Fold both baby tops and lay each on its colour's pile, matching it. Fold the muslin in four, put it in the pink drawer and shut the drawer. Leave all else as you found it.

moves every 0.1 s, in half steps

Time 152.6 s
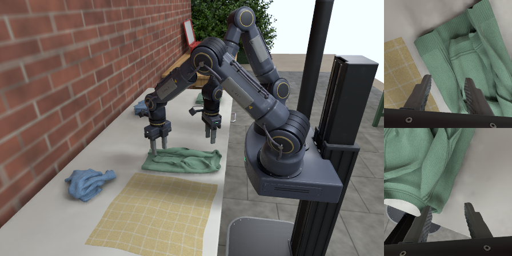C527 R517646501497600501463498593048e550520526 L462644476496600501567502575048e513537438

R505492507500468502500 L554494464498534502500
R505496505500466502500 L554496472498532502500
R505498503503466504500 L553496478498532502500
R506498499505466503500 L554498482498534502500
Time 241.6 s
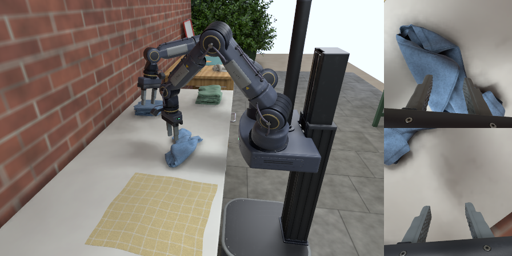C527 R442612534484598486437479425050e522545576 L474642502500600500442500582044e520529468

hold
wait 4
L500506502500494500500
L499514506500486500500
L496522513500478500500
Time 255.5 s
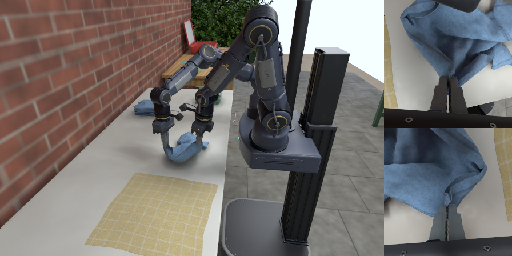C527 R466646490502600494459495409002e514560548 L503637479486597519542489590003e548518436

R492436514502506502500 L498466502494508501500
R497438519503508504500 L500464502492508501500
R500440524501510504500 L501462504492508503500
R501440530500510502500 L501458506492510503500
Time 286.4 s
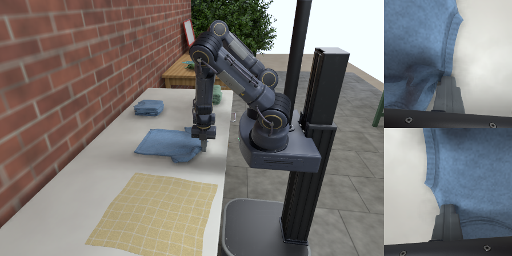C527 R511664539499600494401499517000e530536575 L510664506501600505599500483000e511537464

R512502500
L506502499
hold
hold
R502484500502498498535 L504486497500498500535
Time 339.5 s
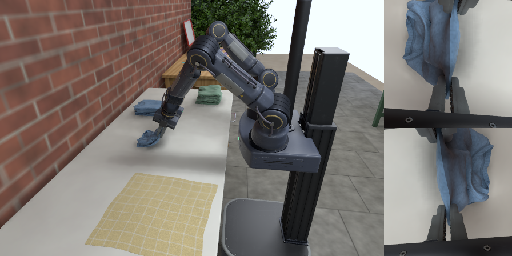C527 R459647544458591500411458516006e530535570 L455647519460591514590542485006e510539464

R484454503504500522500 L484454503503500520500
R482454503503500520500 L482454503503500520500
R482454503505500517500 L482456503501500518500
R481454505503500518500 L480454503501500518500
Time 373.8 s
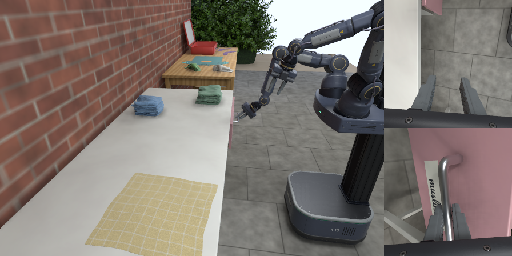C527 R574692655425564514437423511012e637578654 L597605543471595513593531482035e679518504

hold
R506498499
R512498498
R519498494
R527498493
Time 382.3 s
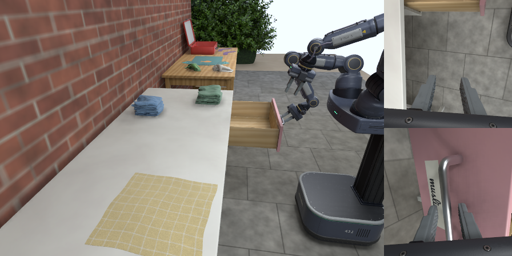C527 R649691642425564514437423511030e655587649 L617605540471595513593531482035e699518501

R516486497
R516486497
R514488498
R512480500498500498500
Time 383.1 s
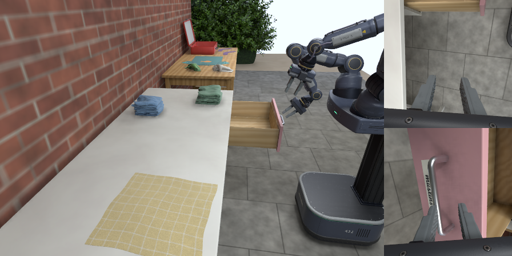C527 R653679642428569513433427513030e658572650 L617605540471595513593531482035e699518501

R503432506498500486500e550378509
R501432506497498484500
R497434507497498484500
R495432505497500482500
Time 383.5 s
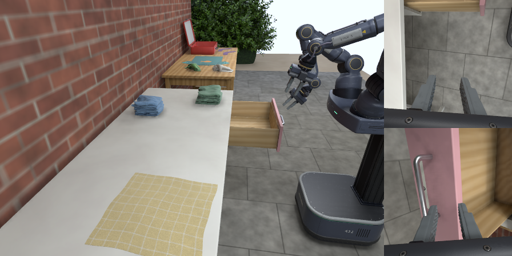C527 R653666643435576511426434513030e672545651 L617605540471595513593531482035e699518501

R493434505497500482500
R491432504497500482500
R489436504497500482500
R486436502497498484500
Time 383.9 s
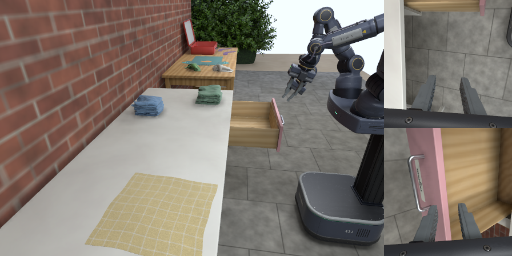C527 R651651644447584509417446515030e693524647 L617605540471595513593531482035e699518501

R484436503495498485500
R482438501495498483500
R478438500493498483500
R476436500493500485500
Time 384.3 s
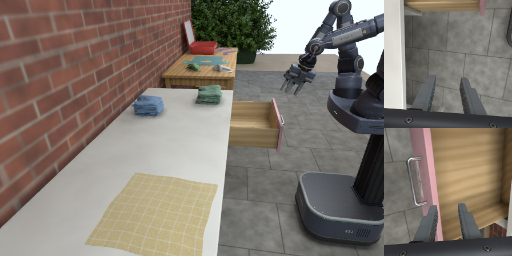C527 R646637644457590505411457515030e708515636 L617605540471595513593531482035e699518501

R474438503495500485500
R474440503495498485500
R474440503495498485500e504498465
R474440501495500485500
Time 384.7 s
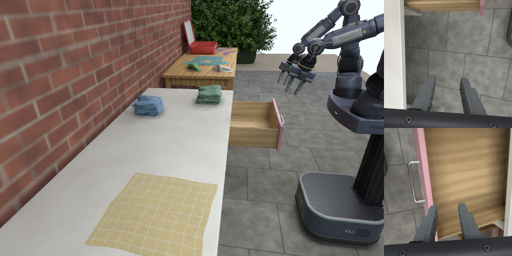C527 R640624645467595501407468516030e712514626 L617605540471595513593531482035e699518501

R473442495495500485500
R476448488496500489500
R477454484496498491500
R483466485497498494500
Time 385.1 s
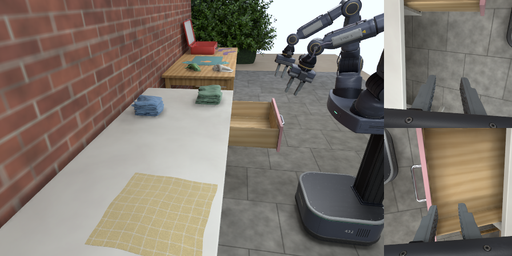C527 R635614643475597498404476517030e711514622 L617605540471595513593531482035e699518501

R488476488497500496500
R495486493
hold
R502500500500500500500
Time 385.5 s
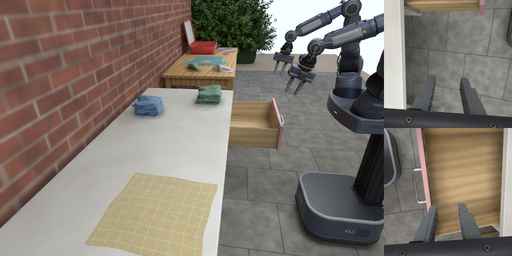C527 R632609641478597497404479517030e711514622 L617605540471595513593531482035e699518501

hold
hold
R502498502
B500501500
B501507500
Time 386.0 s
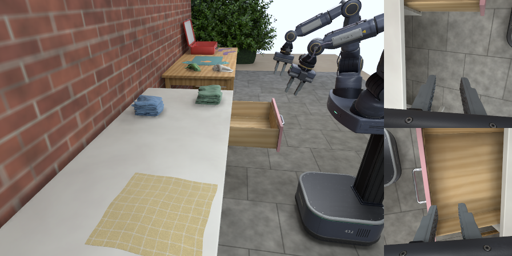C527 R632610641478597497404479517030e711514621 L617605540471595513593531482035e699518501

B502516500
B504526500
B505534499
B506543499
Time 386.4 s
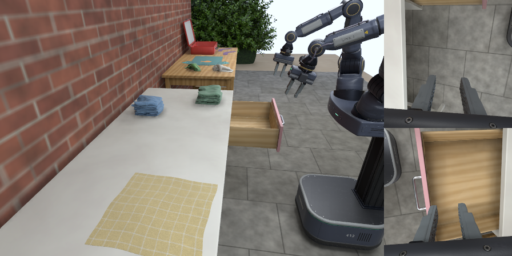C527 R629610631478597497404479517030e707514612 L614605531471595513593531482035e695518491

B507551499
B508557500
B509563500
B509565499
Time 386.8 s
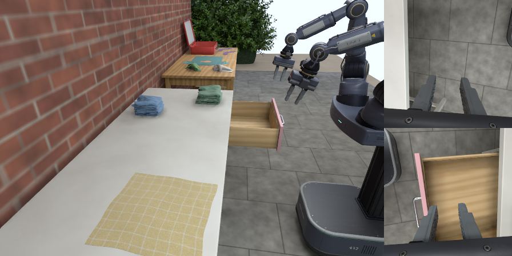C527 R622610609478597497404479517030e700514589 L606605508471595513593531482035e688518469

B510569499
B510570500
B510571500
B509567499
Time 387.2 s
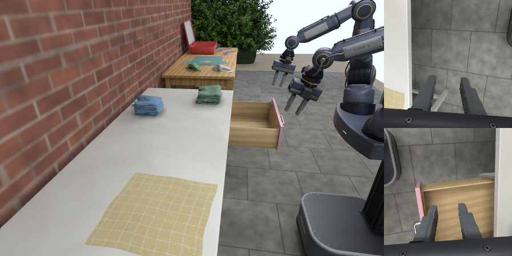C527 R614610584478597497404479517030e691514561 L598605483471595513593531482035e679518440

B509564499
B508560499
B508555500
B507549500
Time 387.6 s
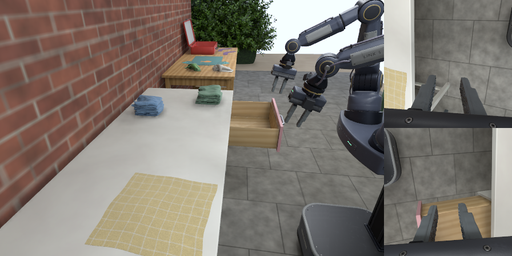C527 R606610558478598497404479517030e683514536 L590605457471595514593531481035e670518415

B506542500
B504532499
B503524499
B502514500
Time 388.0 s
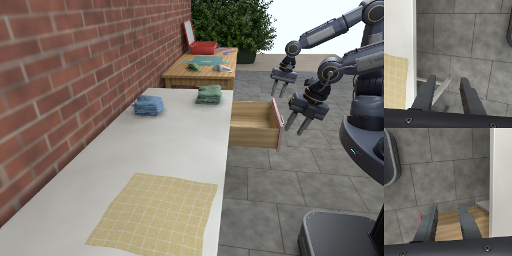C527 R601610542478598497404479517030e679514522 L584605442471595514593531481035e666518401

B502506500
B504504500
B510507500
B517512500
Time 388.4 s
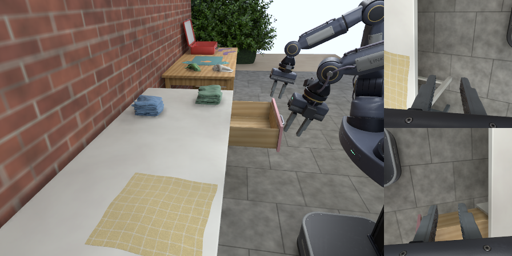C527 R598609539478597497404479517030e676514519 L582604439471595513593531481035e663518399

B523517500
B530521499
B536525499
B540529499
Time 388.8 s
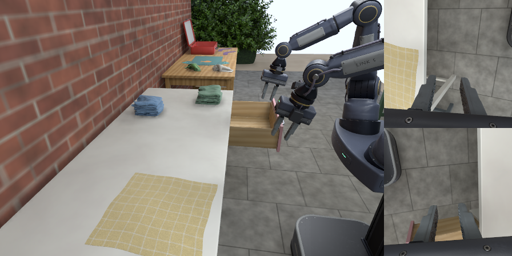C527 R584610533478597497404479517030e662514513 L568605433471595513593531481035e649518392

B544532499
B548535499
B553538499
B556540499
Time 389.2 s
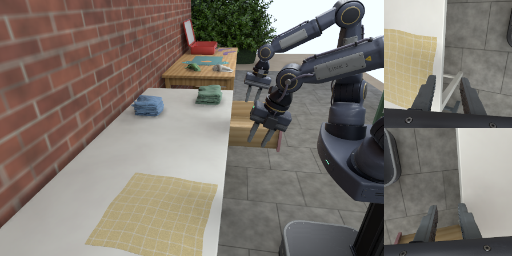C527 R562610522478597497404479518030e640514502 L545605422471595514593531481035e626518382

B558542499
B559543499
B559543499
B559543499
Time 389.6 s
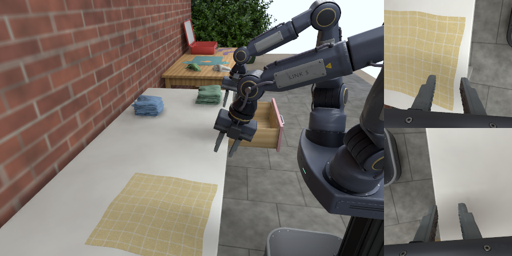C527 R534610509478597497404479518030e612514489 L517605409471595514593531480035e598518369

B557541499
B556540499
B554539499
B551537499
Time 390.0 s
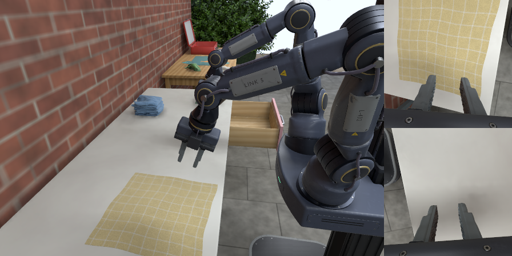C527 R508610497478597497404479518030e586514477 L490605397471595514593531480035e572518356

B547534499
B543531500
B537526500
B531522499
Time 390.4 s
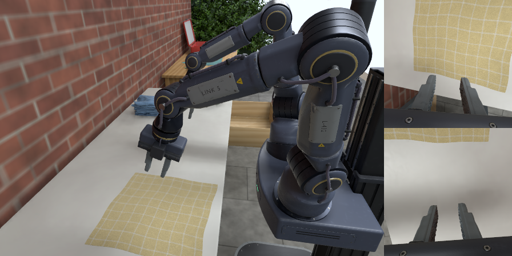C527 R487610488478598497404479518030e565514467 L470605387471595514593531480035e551518347

B525518499
B519514500
B512509500
hold
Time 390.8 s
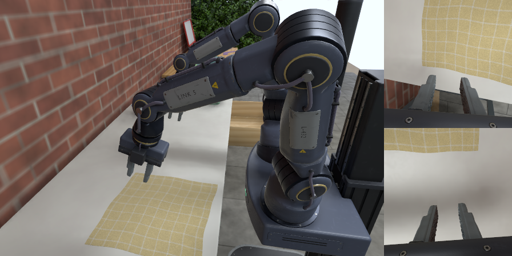C527 R478610483478598497404479519030e556514463 L460605383471595514593531480035e542518343

hold
hold
hold
hold
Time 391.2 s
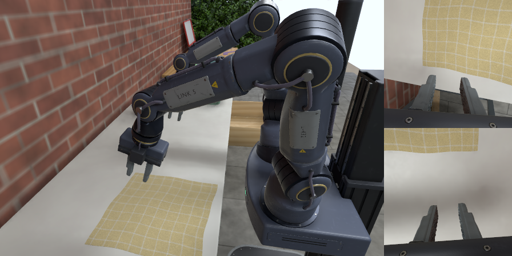C527 R478609484478597497404479519030e556514463 L460605383471595514593531480035e541518342

hold
Le496504491
hold
Le493510483
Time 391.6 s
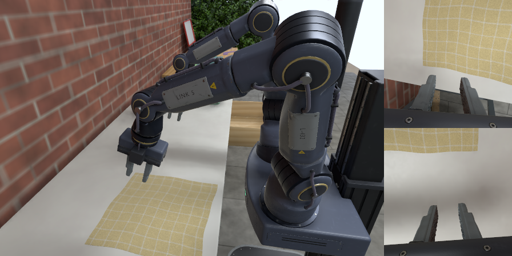C527 R478610484478597497404479519030e556514463 L460605383471595514593531480035e541518341

Le492512479
Le491512477
R504498499500500500496 L502498502500500500491e492512479
R508498488500494500500 L494504499502494500500e485512485
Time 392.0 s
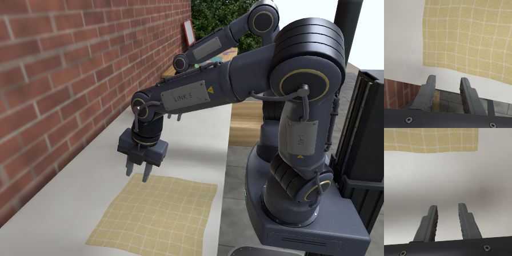C527 R478610483478598497404479519030e556514463 L460605383471595514593531480035e539521337

R511498475500488500500 L484510499504486497500
R516500458500482498500 L473516497503476495500
R519500445499478496500 L467520497505470495500
R521500441499476496500 L464522495505468497500
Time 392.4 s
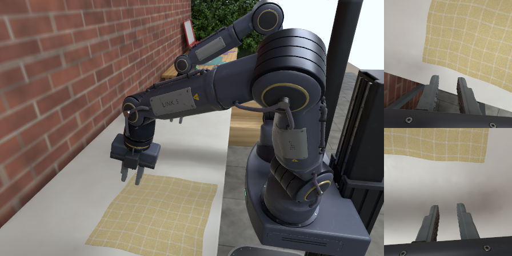C527 R481610475480598495402480507026e559513463 L455608383472595512596528496026e532524336

R522502438500476498500 L464522495505468497500
R522502436500476498500e513500485 L465522497507468494500
R522502436501474496500 L465522497507468494500
R520504437501474496500 L469522496505468495500
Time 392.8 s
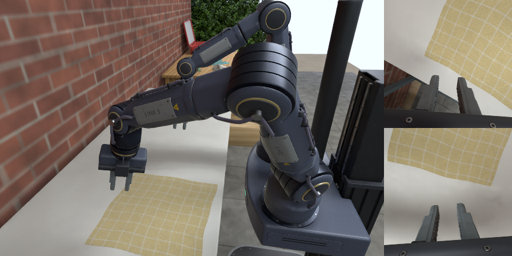C527 R485610462483598492402483489026e562513460 L447613382473596510595524520026e524528337

R517504435499474496500 L469522498505468495500
R517504435500476498500 L471522498505468495500
R517504435500476498500 L471522498507468494500
R517504433499474496500e498504478 L473522497507466494500
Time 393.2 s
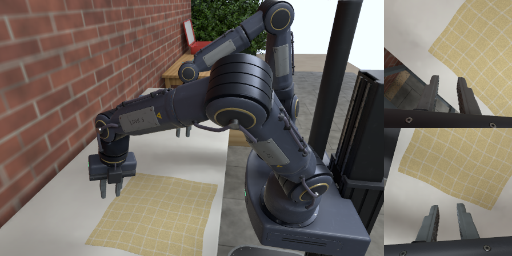C527 R488611450487599490405484473026e563513458 L440618381475597508589519540026e516532339

R515504432499474496500e495506475 L473522499505468495500
R514506430500474498500e495506475 L474522501505470497500
R515508425500472500500e493506475 L476524501505472497500
R515510422500472500500e490508471 L476522501504474497500
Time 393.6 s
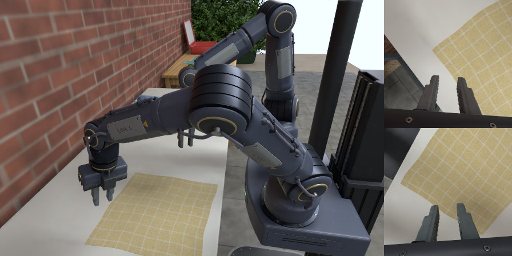C527 R491613432492599488413487452026e562514452 L434624381477597507577513563026e510536341

R513512422500472500500e488512470 L478520502504476499500
R511514424498474500500e487514468 L478518502504478499500
R511516424498474500500 L480518502504478499500
R511520424500474500500 L480520502502478498500
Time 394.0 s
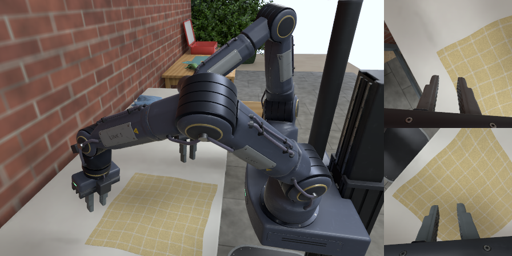C527 R494616416494599486424487436026e560517445 L428629381478597506565510575026e505540344

R509522425500474500500 L482520502502478498500
R508522427500474500500 L482518504504478499500
R508522427500474500500e481524459 L484518501504478499500
R508526427498474500500e481526457 L486518501504478497500
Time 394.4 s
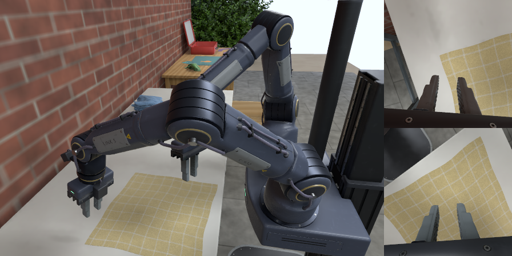C527 R495621401497599486436488424026e556521437 L425633381478597505553508584026e501543346

R508528427498474500500 L486520503504478497500
R506530429500474500500 L486524503504478499500
R506532429500474500500 L488526502504478499500
R505538432502476500500 L489528498502480500500
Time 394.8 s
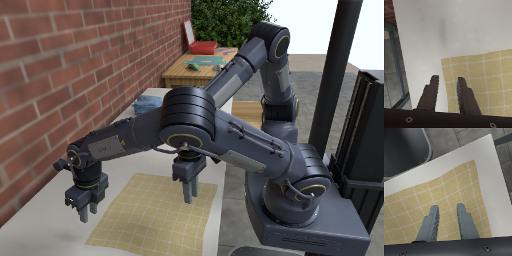C527 R496628383501599486454488412026e551528428 L421639381479598504537504593026e497547349

R503544436506480499500 L490530500502486500500
R503548442508486498500e483556444 L490530500502492500500
R503552446508488498500e487560444 L492532500502494500500
R502556451506488499500 L494532499500494500500
